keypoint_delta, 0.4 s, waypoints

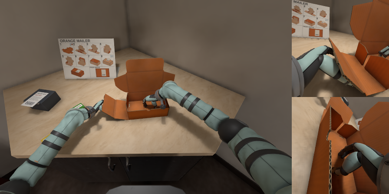R 25 528 451, 0 100 1, -88 -1 47, 42, tips 13 13 104, 18 68 105, 3 68 105. L -198 513 436, 79 58 20, 18 9 -98, 81, tips 13 11 103, 17 -89 104, 4 -90 105. Base. Head 0 41. Camera 542, 0 70 72, 100 0 0

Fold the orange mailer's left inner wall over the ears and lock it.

R500509501499500500507501496t501502501i499499500m499501501 L544465501484523512509479506t500501500i501500501m500500500 B500500500
